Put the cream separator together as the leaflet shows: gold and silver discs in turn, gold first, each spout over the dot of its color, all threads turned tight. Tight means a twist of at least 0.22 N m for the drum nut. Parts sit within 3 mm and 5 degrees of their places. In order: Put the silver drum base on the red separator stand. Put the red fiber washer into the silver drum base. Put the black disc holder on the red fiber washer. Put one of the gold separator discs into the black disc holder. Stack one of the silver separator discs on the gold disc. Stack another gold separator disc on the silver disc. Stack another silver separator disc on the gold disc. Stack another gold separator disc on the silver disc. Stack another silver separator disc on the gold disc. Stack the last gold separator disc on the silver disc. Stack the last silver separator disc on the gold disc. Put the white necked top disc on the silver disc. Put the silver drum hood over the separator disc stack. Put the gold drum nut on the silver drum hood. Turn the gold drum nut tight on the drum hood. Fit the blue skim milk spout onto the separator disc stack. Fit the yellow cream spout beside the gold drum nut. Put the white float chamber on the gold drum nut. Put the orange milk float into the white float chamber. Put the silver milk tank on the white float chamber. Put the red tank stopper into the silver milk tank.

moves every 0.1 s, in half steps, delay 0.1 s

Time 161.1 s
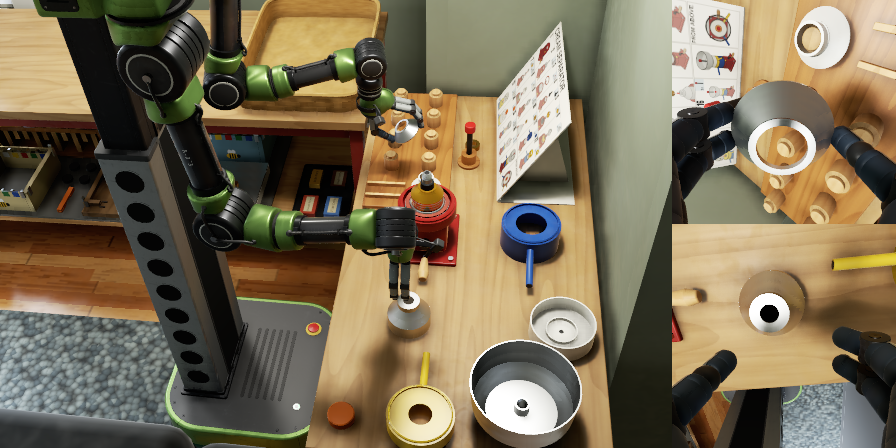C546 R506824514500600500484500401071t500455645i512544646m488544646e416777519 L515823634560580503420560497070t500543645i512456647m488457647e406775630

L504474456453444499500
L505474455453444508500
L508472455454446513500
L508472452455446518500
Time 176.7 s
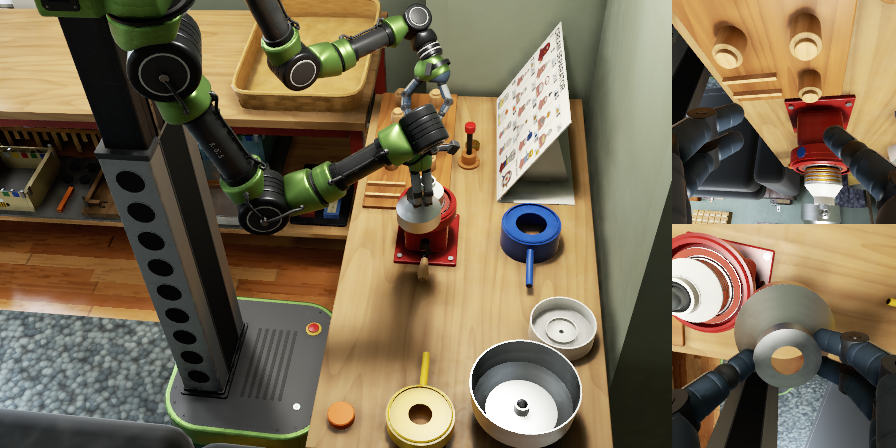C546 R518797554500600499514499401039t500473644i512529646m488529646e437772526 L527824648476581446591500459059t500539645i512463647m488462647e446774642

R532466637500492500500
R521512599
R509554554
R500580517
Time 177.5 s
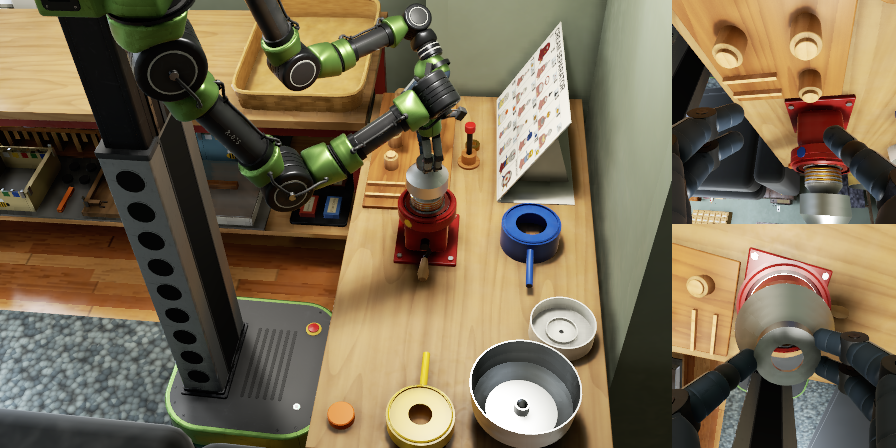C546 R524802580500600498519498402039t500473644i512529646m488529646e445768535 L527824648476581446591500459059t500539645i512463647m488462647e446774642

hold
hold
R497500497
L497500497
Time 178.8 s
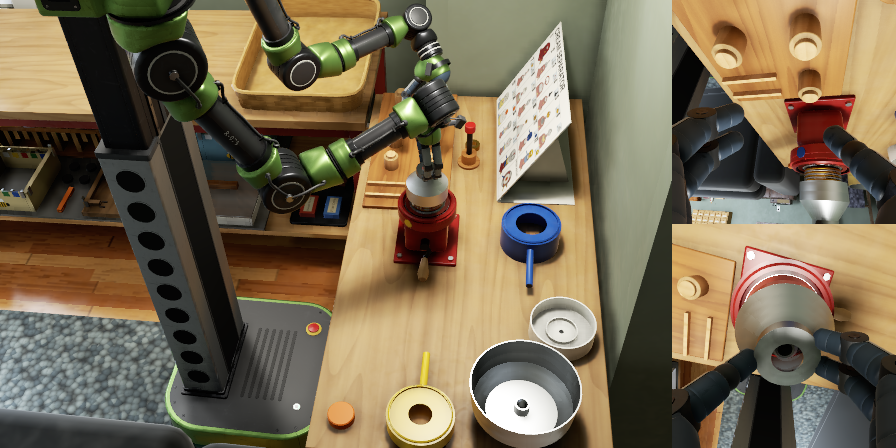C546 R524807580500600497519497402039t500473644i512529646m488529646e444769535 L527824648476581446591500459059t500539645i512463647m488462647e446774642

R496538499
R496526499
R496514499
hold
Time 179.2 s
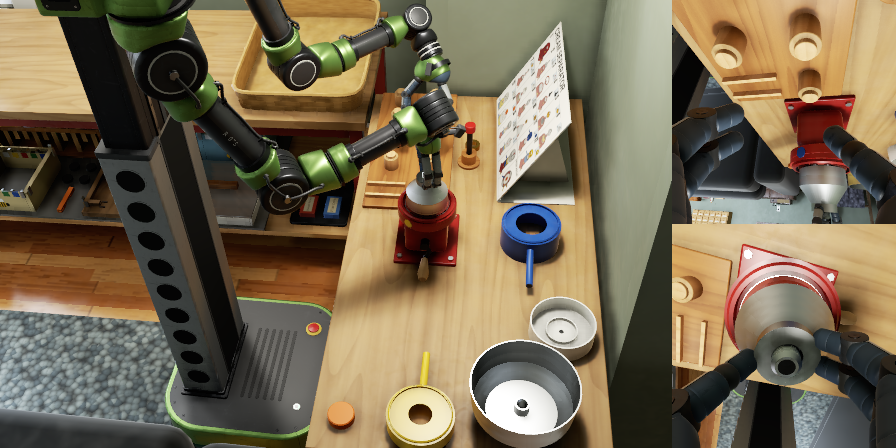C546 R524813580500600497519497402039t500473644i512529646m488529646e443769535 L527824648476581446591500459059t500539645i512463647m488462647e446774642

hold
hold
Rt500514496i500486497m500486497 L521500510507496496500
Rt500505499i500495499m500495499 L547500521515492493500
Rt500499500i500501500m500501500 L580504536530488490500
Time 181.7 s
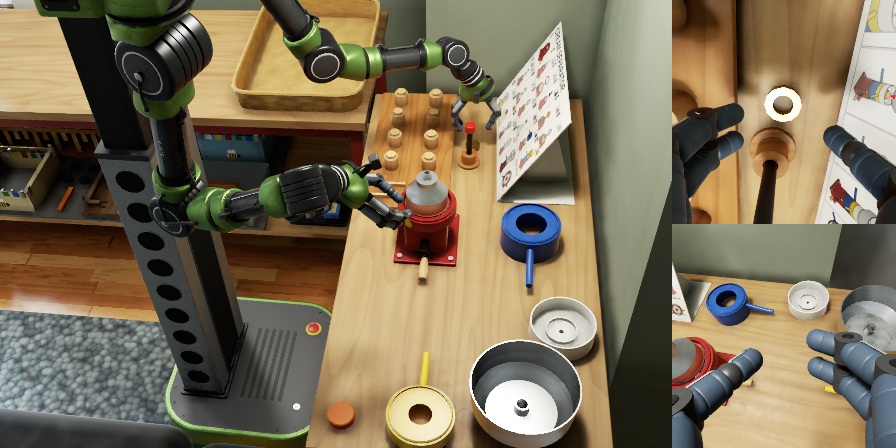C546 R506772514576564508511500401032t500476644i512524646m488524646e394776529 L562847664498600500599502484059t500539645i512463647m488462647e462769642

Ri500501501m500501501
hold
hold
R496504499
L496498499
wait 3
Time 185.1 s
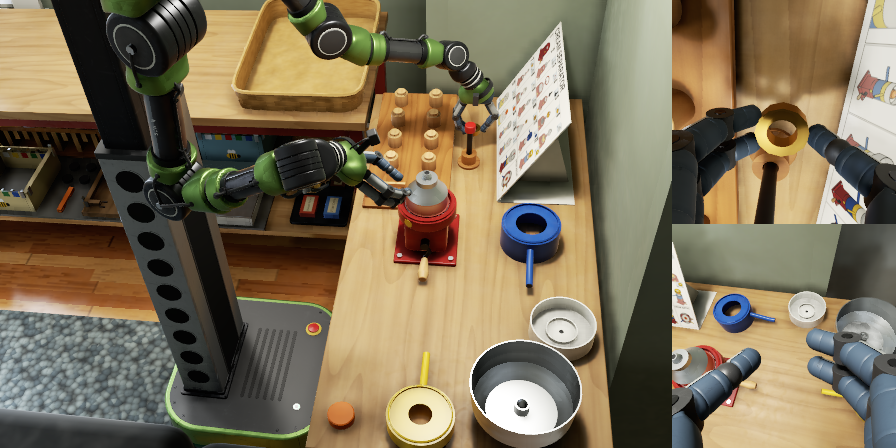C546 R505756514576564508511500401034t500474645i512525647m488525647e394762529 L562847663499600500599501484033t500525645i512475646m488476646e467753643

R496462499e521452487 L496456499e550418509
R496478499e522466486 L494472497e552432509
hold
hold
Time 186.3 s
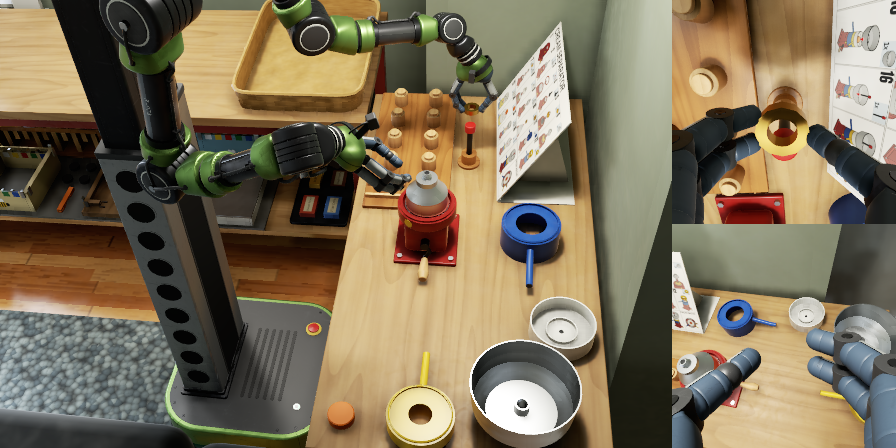C546 R505749514576564508510500401034t500474645i512525647m488525647e393753529 L558824654499600500594501467032t500525644i512475646m488476646e456749639

L439440371499548501500
L436452365499548501500
L434460364499550501500
L431468361499550501500
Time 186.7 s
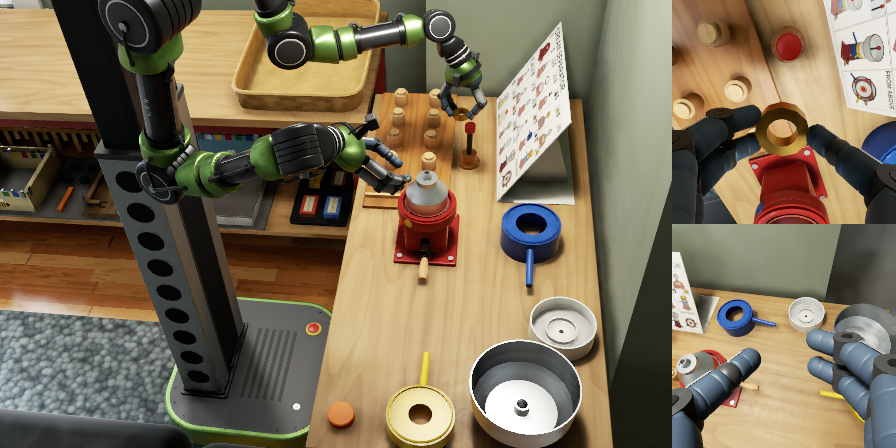C546 R505749514576564508510500401034t500474645i512525647m488525647e393753529 L548812633499600501582501443032t500525644i512475646m488476646e444752633

L431474361499550501500
L431480358499548501500
L434482358499546501500
L434488361499542501500
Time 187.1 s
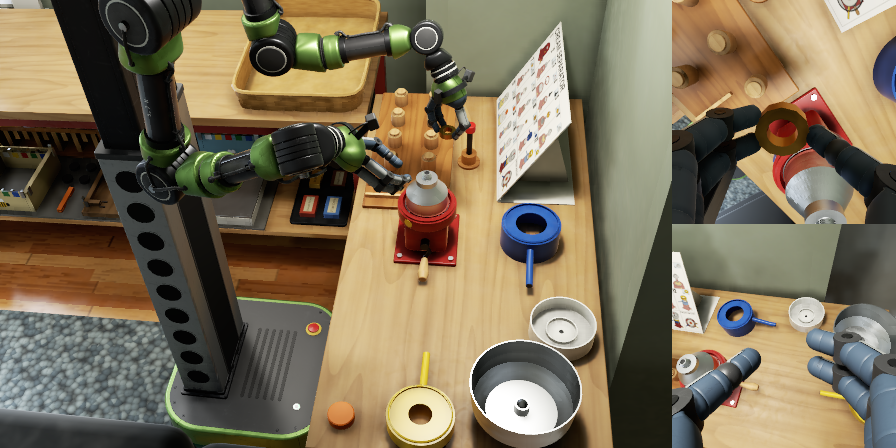C546 R505749514576564508510500401034t500474645i512525647m488525647e393753529 L538807609499600502562502422032t500525644i512475646m488476646e437754630

L437490367499540501500
L443494386499532501500
L455498409497524500500
L471500444497514500500
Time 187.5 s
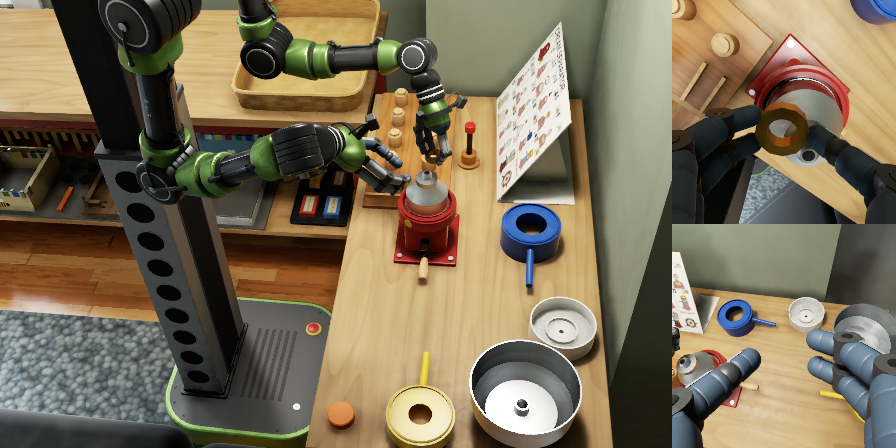C546 R505749514576564508510500401034t500474645i512525647m488525647e393753529 L527805586499600502542502409032t500525644i512475646m488476646e434754628

hold
hold
hold
L497500500
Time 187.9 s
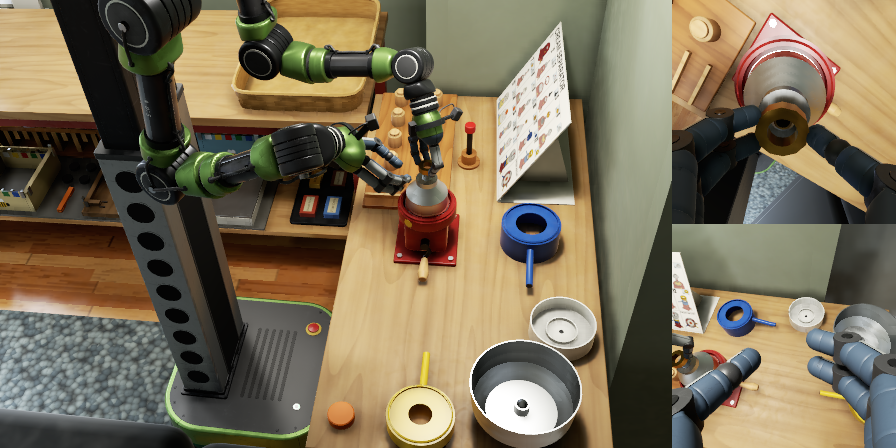C546 R505749514576564508511500401034t500474645i512525647m488525647e394753529 L524805579499600501536501407032t500525644i512475646m488476646e434754627

hold
L496504499501500499500
L494510500504500496500
L494518500
L496522501
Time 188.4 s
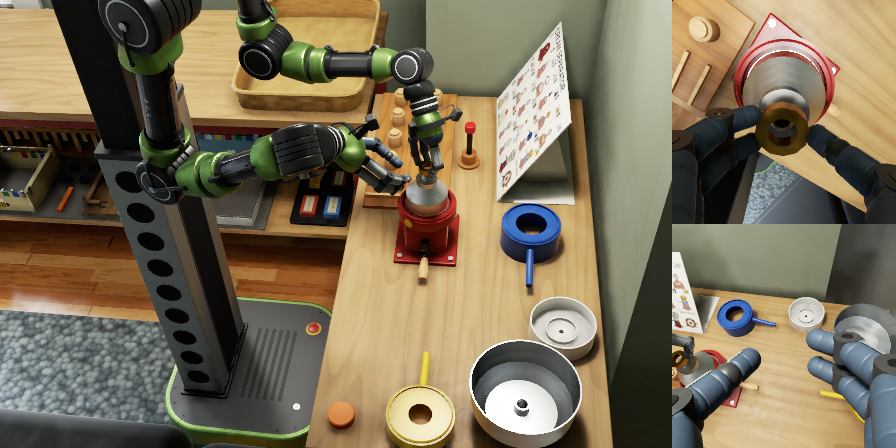C546 R505749514576564508511500401034t500474645i512525647m488525647e394753529 L524805579500600502536502407032t500525644i512475646m488476646e433754627

L497520500500500497500
L496514501
hold
hold
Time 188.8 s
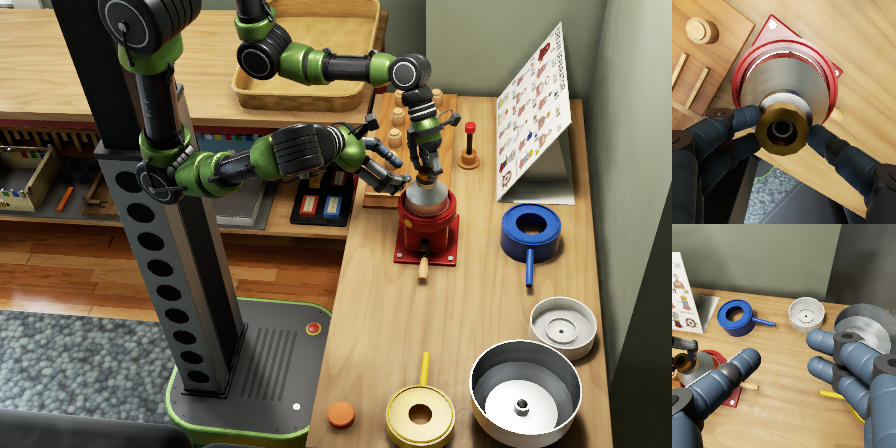C546 R505749514576564508511500401034t500474645i512525647m488525647e393753529 L524808579502600503536502407032t500525644i512475646m488476646e433754627

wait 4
L497502503
hold
hold
hold
L497504503500546503500
L499504501499590504500
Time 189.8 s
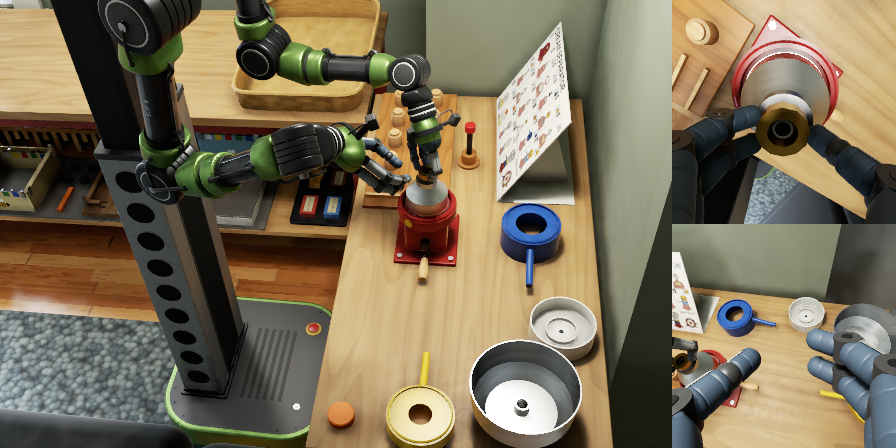C546 R505749514576564508510500401034t500474645i512525647m488525647e393753529 L524809579502600503535502406032t500525644i512475646m488477646e432754628

L499504501497624506500
L497504500499636504500
L496504501500638503500
L496504501499632501500t500494499i500506498m500504499
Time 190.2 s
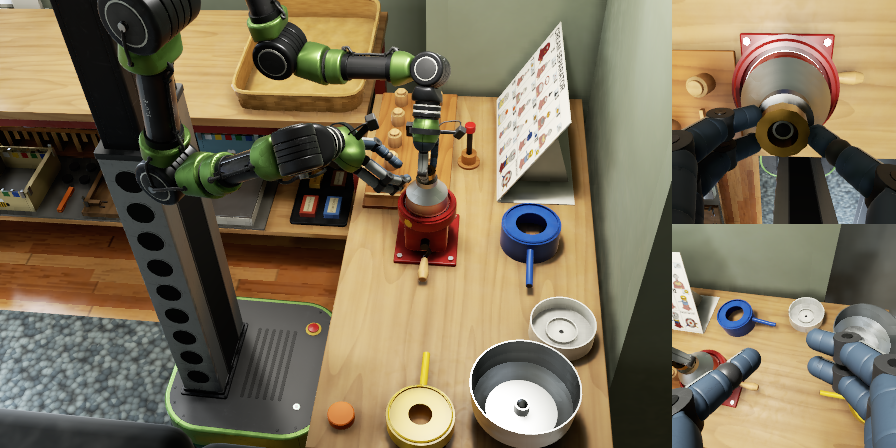C546 R505749514576564508510500401034t500474645i512525647m488525647e394753529 L524809579501600502467502406032t500525644i512476646m488477646e442753625

L496502501499594501500t500498500i500502500m500501500
L497502500500544503500t500501500i500499500m500499500
L497502500500470503500t500502500i500498500m500498500
L497502500500410500500t500503500i500496500m500497500
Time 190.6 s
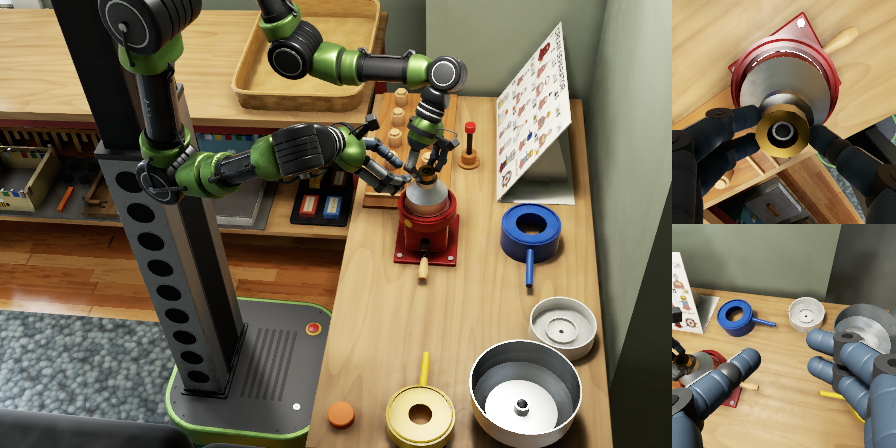C546 R506749514576564508511500401034t500474645i512525647m488525647e394753529 L524809579501600501427502432034t500526645i512475646m488476646e451750621

L496500501500370500500t500503500i500496500m500497500
L497500500500356500500
L497500500499352499500i500498500m500497500
L499500499499354499500t500497501i500503501m500503501
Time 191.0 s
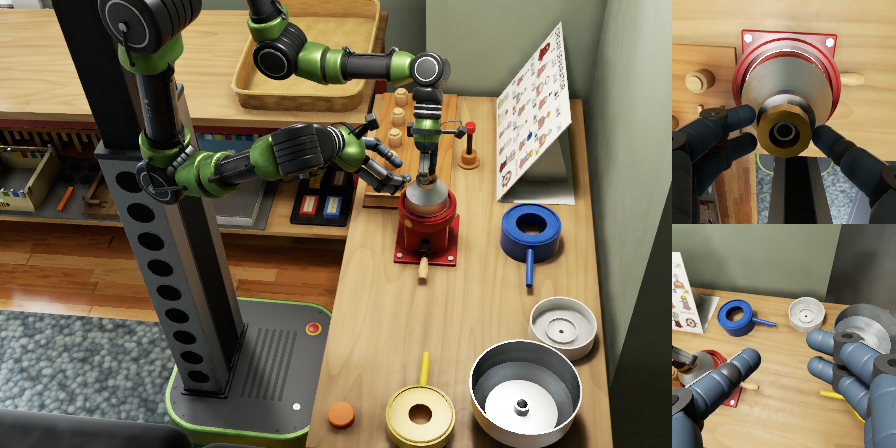C546 R505749514576564508511500401034t500474645i512525647m488525647e393753529 L524809580499600503491502400041t500530645i512471646m488472646e442753625

L499500499500358497500i500504501
L500500500500364497500t500496500i500504500m500504500
L499502499499400496500t500501500i500506500m500505500
L499500499t500498499i500502499m500502499
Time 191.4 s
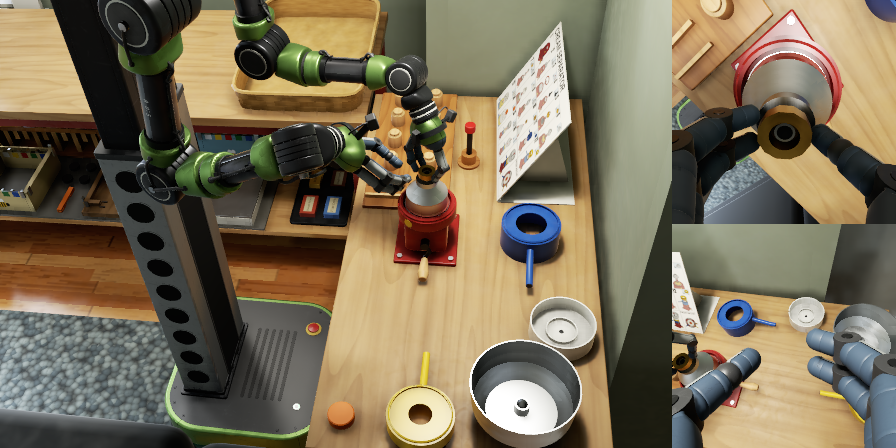C546 R505749514576564508510500401034t500474645i512525647m488525647e394753529 L524809580498600502568503426036t500528645i512474647m488475647e431754628

L497500500499512499500t500494499i500503499m500504499
L496502501500570500500t500490498i500505498m500506498
L497502500500612500500i500507498m500507498
L496502499500634500500t500493498i500505499
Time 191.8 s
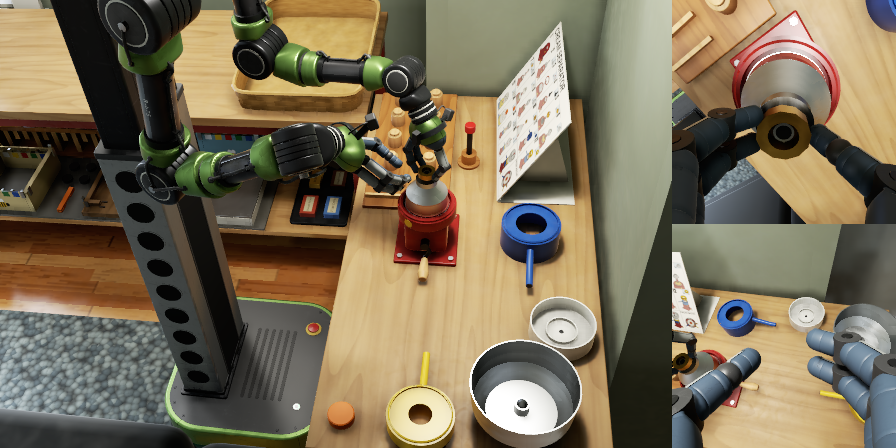C546 R505749514576564508511500401034t500474645i512525647m488525647e394753529 L524809580499600502560502420032t500526645i512477646m488477646e430754628

L496500499497644500500t500492498i500505499
L494500500497648500500t500491497i500506498m500507498
L496500501499648501500t500492498i500505499m500506499
L496500501499648501500t500494498i500504499m500505499
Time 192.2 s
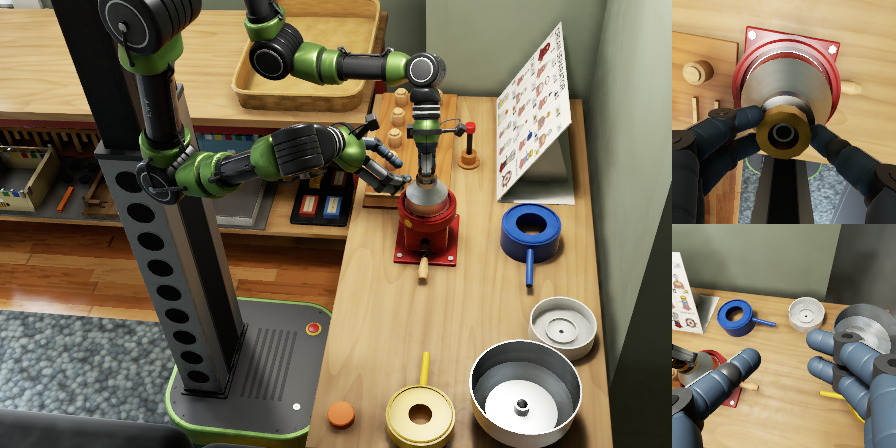C546 R506749514576564508511500401034t500474645i512525647m488525647e394753529 L524809580501600502481502402032t500526645i512477646m488477646e440753625

L494500500497622503500t500497500i500502500m500502500
L494500500497578503500t500499500i500501500m500500499
L494500500500508503500t500501500i500499500m500499500
L497500500501436501500t500503500i500498500m500497500
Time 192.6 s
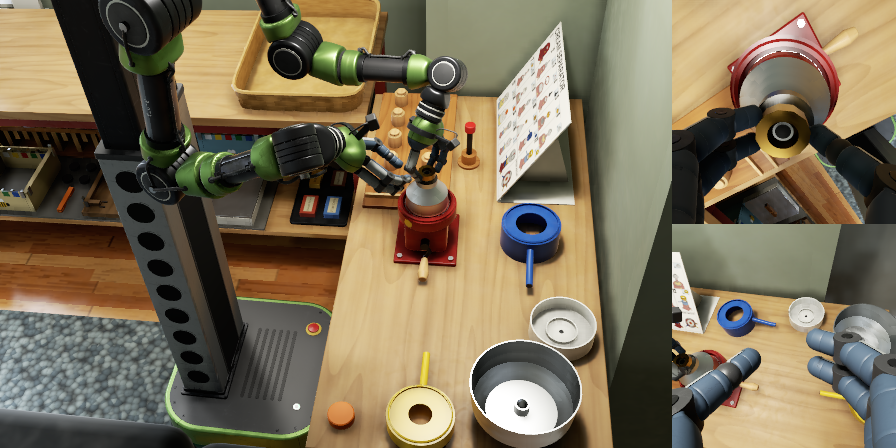C546 R506749514576564508511500401034t500474645i512525647m488525647e393753529 L524809579501600500426501433033t500526645i512476646m488476646e450750621

L497500500500386500500t500504500i500496500m500496500
L497500500500360500500t500504500
L497500500499354499500t500502500i500497500m500496500
L499502501499352499500t500501500i500497500
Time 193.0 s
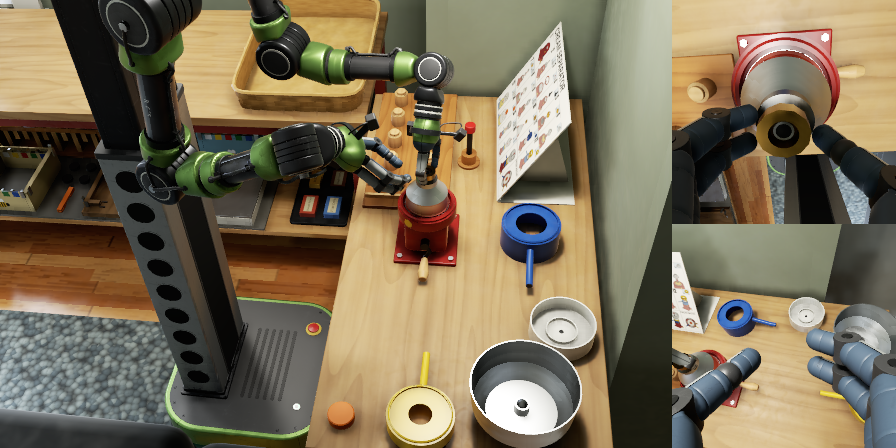C546 R505749514576564508511500401034t500474645i512525647m488525647e393753529 L524809580500600502480502402041t500531645i512472646m488472646e443752624

L500502500500354497500t500496500i500505500m500504500
L500502500500358497500i500505500m500504500
L500500497499380496500t500496500m500504500
L499500499499422496500t500501500i500505500m500504500
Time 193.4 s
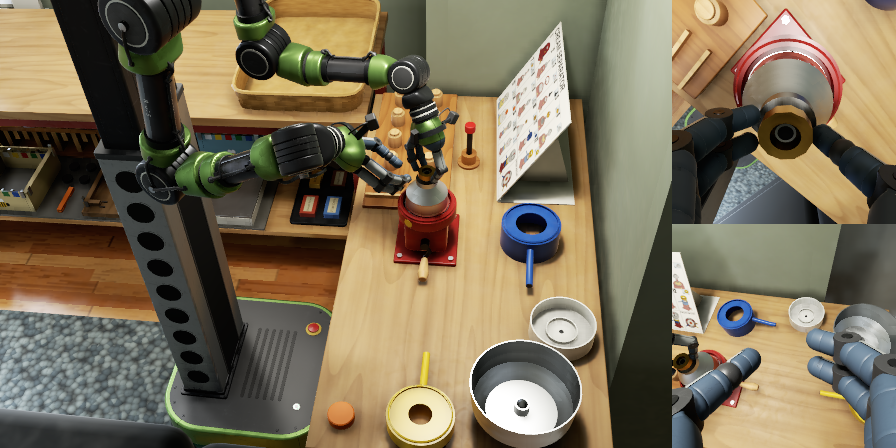C546 R505749514576564508510500401034t500474645i512525647m488525647e394753529 L524809580498600502561503421037t500528645i512475646m488474646e432754628

L497500500499478499500m500504500
L497500500500542500500t500497500i500501500m500501500
L497502500500592500500t500492499i500504499m500503499
L496502499500626500500t500489497i500506498m500505498
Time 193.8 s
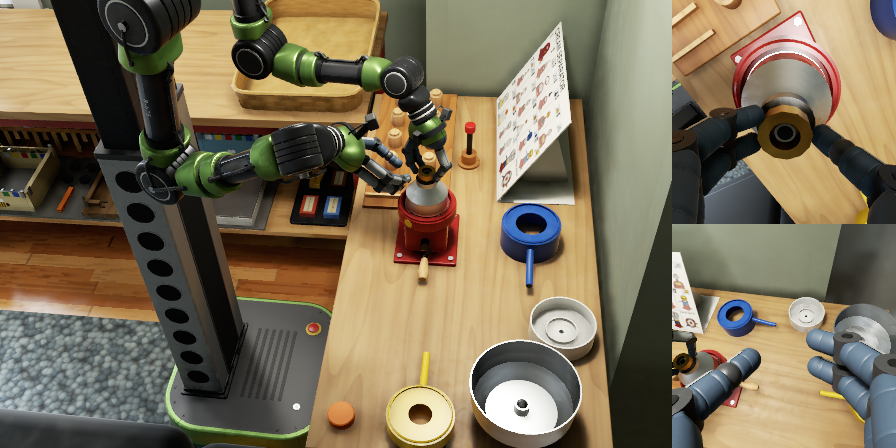C546 R505749514576564508511500401034t500474645i512525647m488525647e394753529 L524809580498600502567502426034t500528645i512477647m488476646e430754628

L496502499497640500500t500493498i500505498m500504499
L496500499497646500500t500493498i500505498m500505499
L497500500497648500500t500494499m500504499
L496500501497648500500i500505499
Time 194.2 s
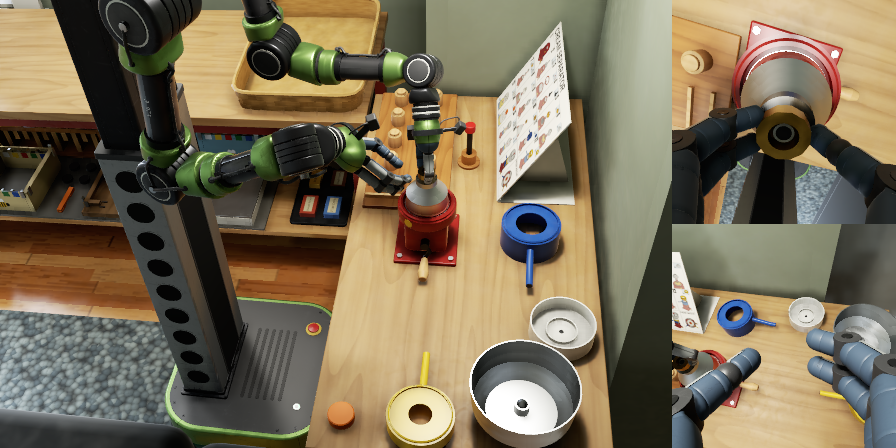C546 R506749514576564508511500401034t500474645i512525647m488525647e394753529 L524809579500600502492502400032t500526645i512477646m488477646e438753626

L494500500499640501500t500496499i500504499m500503499
L494498500499600501500t500498500i500501500m500501500
L494498500500548503500t500501500i500499500m500499500
L497500500501472501500t500502500i500498500m500498500
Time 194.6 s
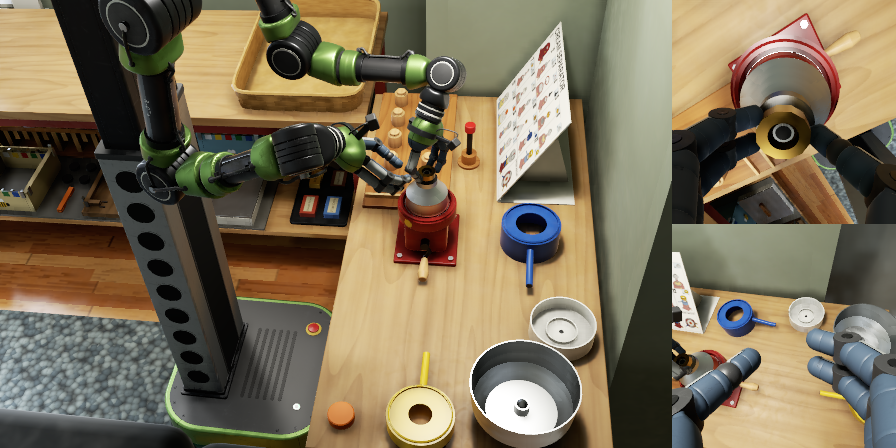C546 R506749514576564508510500401034t500474645i512525647m488525647e393753529 L524809579502600501427502432033t500526645i512476646m488476646e450751622

L497500500500408500500t500503500i500497500m500497500
L497500500500368500500t500504500i500496500m500496500
L496500501499354499500t500503500i500496500m500496500
L499500501499352499500i500496500m500497500
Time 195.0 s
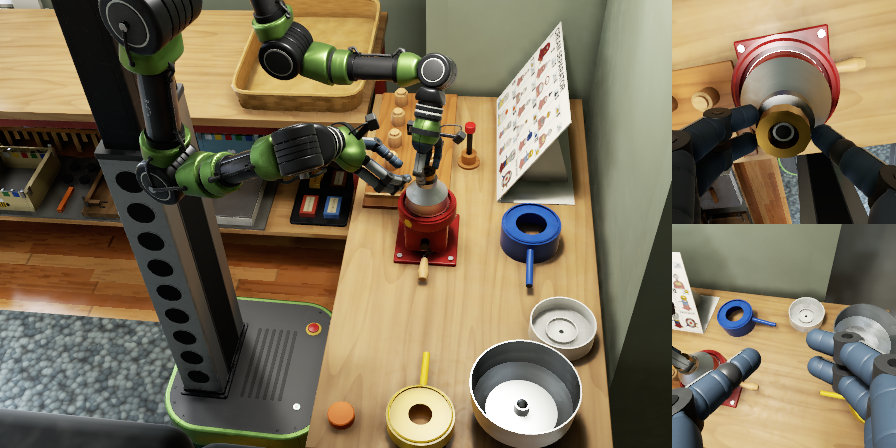C546 R505749514576564508511500401034t500474645i512525647m488525647e393753529 L524809579500600502469502405041t500530645i512473646m488472646e445752624

L499502501499354499500t500496500i500504500m500504500
L500502500499358499500m500504500
L499502499500364497500t500496500m500504500
L500500497499400496500t500501500i500505500m500504500
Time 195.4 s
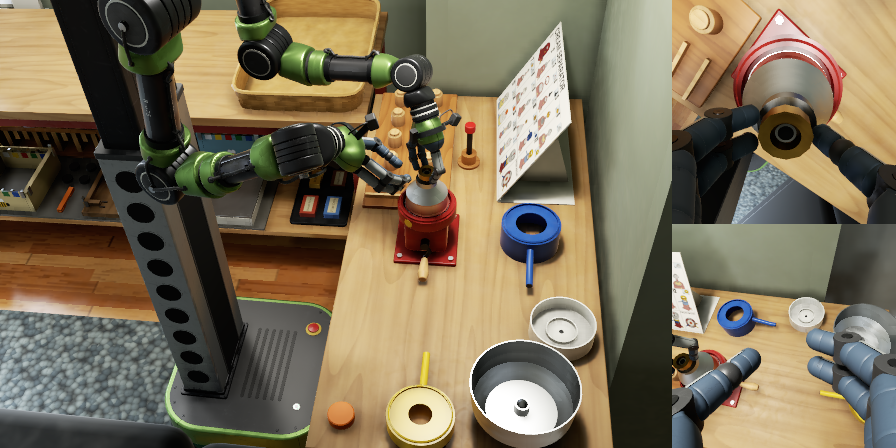C546 R505749514576564508510500401034t500474645i512525647m488525647e394753529 L524809580498600502552503415037t500528645i512475646m488474646e433754627

L499500499499444496500m500504500
Lt500497500i500501500m500501500
L497500500t500492499i500504499m500504499
Lt500488497i500507498m500507498
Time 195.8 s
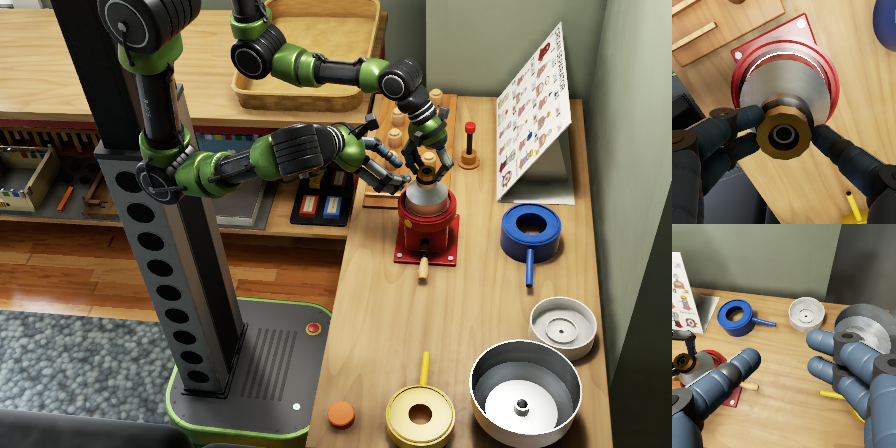C546 R505749514576564508511500401034t500474645i512525647m488525647e394753529 L524809580499600501578501438034t500528645i512477647m488476647e429754628

hold
L496500499500518500500t500489497i500509497m500510497
L494500500500558500500t500490497
L494502500500598500500
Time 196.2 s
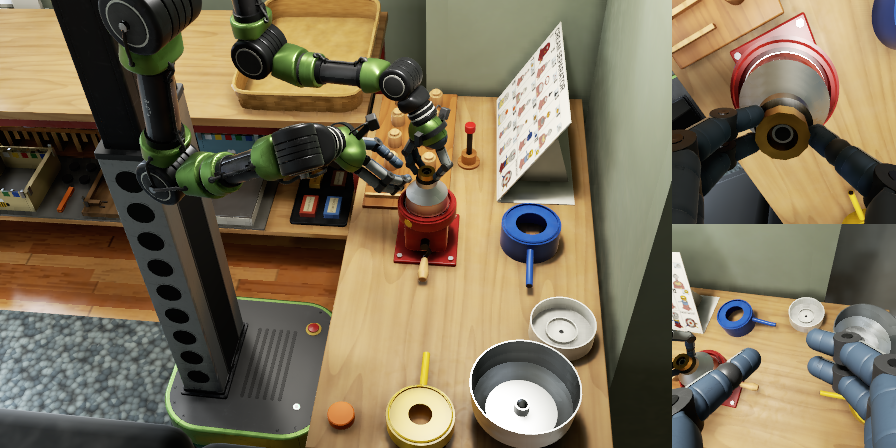C546 R506749514576564508511500401034t500474645i512525647m488525647e394753529 L524809579499600501575502433031t500525645i512477646m488476646e429754628

L494502500500628500500m500509498
L497500500499640501500
L497500500499646501500
L497500500497648500500
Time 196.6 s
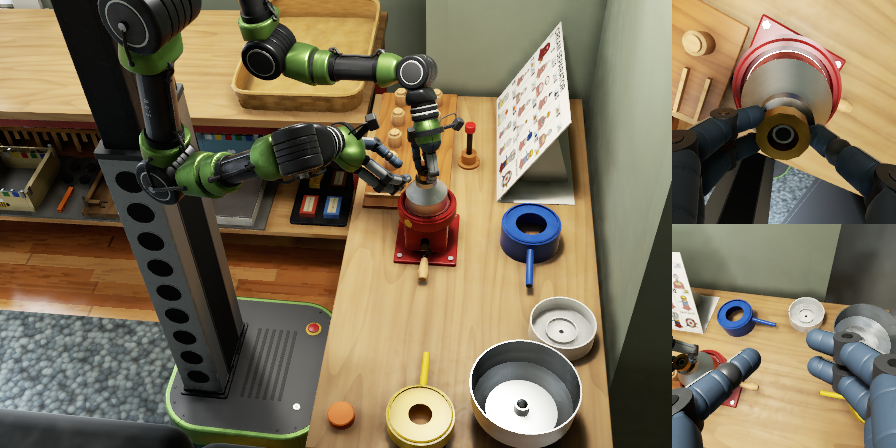C546 R505749514576564508510500401034t500474645i512525647m488525647e394753529 L524809580500600503511503401031t500525645i512478646m488477646e435754627

L496500501497648500500
L494500500499638501500t500493498i500506498m500506498
L494500500500596503500t500498500i500502500m500502500
L494500500500540503500t500501500i500499500m500499500
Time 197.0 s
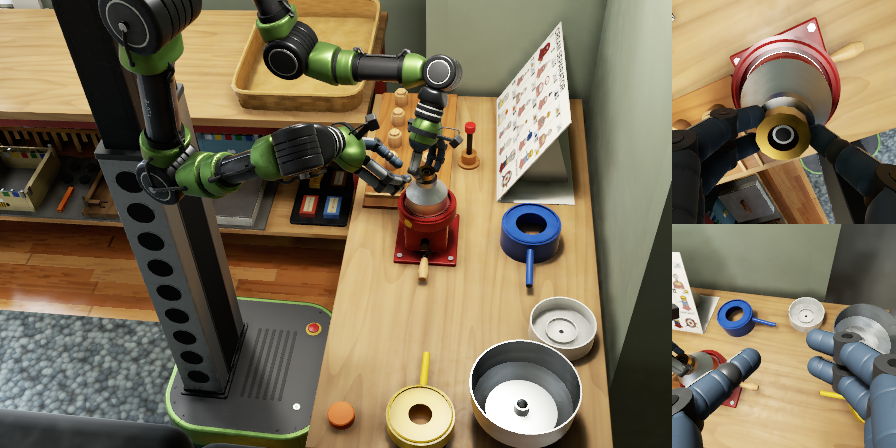C546 R506749514576564508510500401034t500474645i512525647m488525647e393753529 L524809579502600501433502426032t500526645i512478646m488477646e448751622

L496500501500464500500t500502500i500498500m500498500
L496500501500404500500t500503500i500497500m500497500
L497500503500366500500t500504500i500495500m500495500
L497500500500354500500t500505500i500494500m500495500
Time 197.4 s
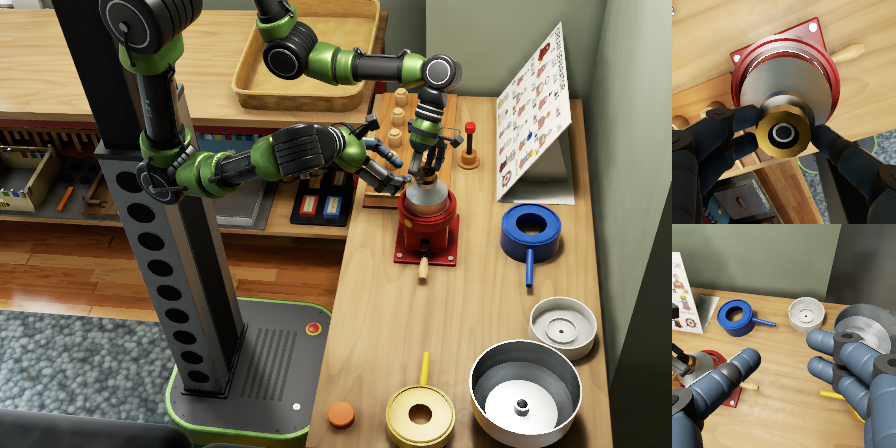C546 R506749514576564508511500401034t500474645i512525647m488525647e393753529 L524809579501600502451502413038t500529645i512474647m488474647e448751623

L499502501499352499500t500503500
L499502499499354499500t500496500i500505500m500505500
L499500499500358497500t500490500i500505500m500505500
L500500497499366496500t500496500i500505500m500505500
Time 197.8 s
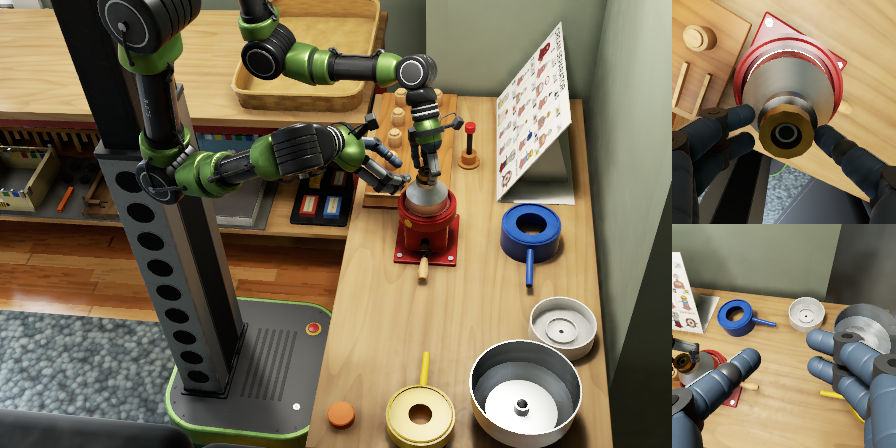C546 R505749514576564508511500401034t500474645i512525647m488525647e393753529 L524810580498600502536503407040t500530645i512472647m488472647e435754627

L499500499499404496500t500502500i500505500m500505500
Lt500498499i500502499m500502499
L497500500499518499500t500493499i500504499m500504499
L497502500500576500500t500491498i500504498m500504498
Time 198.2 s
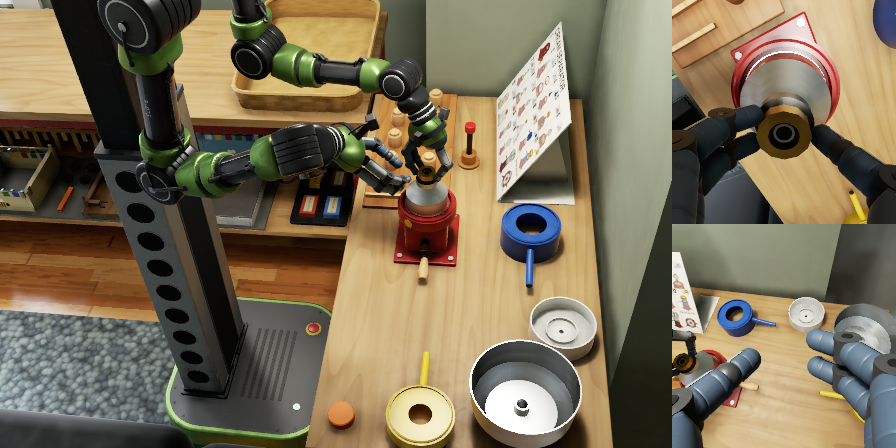C546 R505749514576564508511500401034t500474645i512525647m488525647e394753529 L524809580499600501575502434034t500527645i512476646m488476646e430754628

L497502500500616500500i500505499m500504499
L496502499500636500500i500506499m500505499
L496500499497644500500t500493498m500506499
L497500500497648500500t500492498i500507498
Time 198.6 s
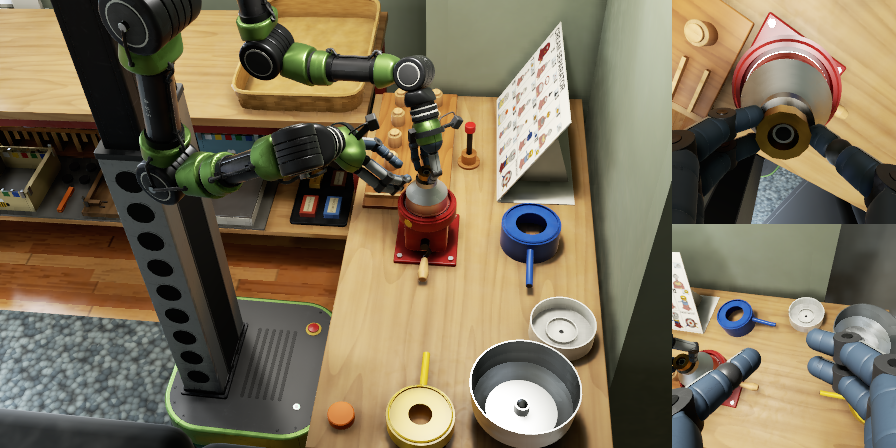C546 R506749514576564508510500401034t500474645i512525647m488525647e394753529 L524810579500600503522503402032t500526645i512477646m488477646e434754627

L496500501497648500500i500506499
L496500501499648501500t500494499i500505499m500505499
L494500500499618501500t500497499i500502499m500502499
L494500500500572503500t500500499i500499500m500499500
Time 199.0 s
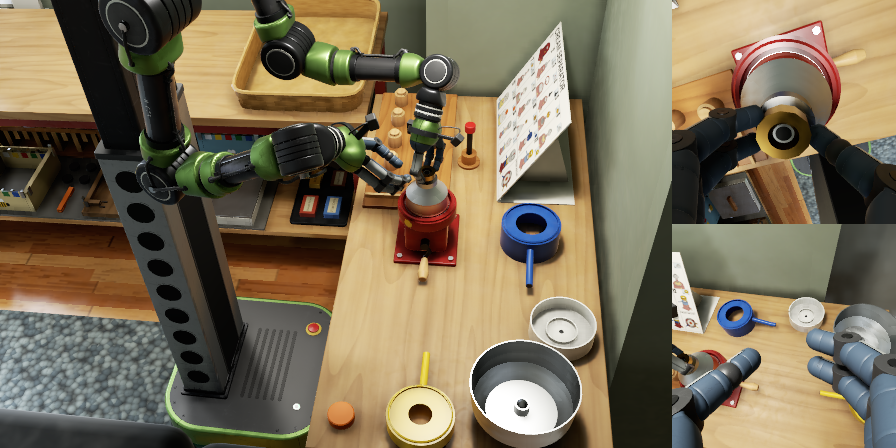C546 R505749514576564508510500401034t500474645i512525647m488525647e393753529 L524810580502600502439502420032t500526645i512477646m488477646e446752623

L496500501500500503500t500501500i500498500m500498500
L497500500500430500500t500503500i500498500m500497500
L499500501500382500500t500504500i500497500m500496500
L497500500500360500500t500504500i500496500
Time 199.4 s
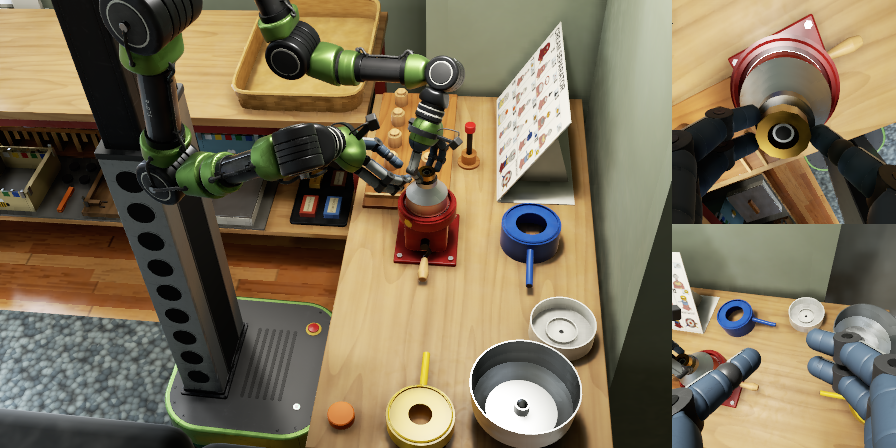C546 R506749514576564508511500401034t500474645i512525647m488525647e393753529 L524810579501600502443502418037t500528645i512474646m488474646e449751622

L497500500499354499500i500496500m500496500
L497502500499352499500t500501501i500501500m500500501
L500500500500354497500t500494501i500505500m500504500
L500500500500358497500t500491500i500505500
